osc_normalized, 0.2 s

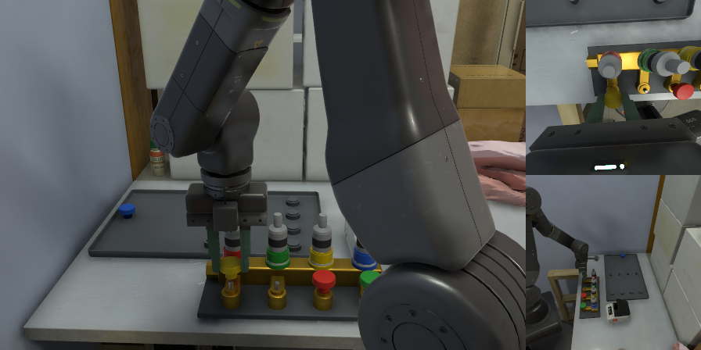R 391 104 836, -1 0 -100, -34 -94 0, 31. Base. Camera -186 249 1228, 87 -30 -39, -33 -94 -1

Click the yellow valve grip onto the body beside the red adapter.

[0.003, 0.002, -0.034, 0.000, 0.000, 0.000, 0.61, 0.000, 0.000, 0.000]
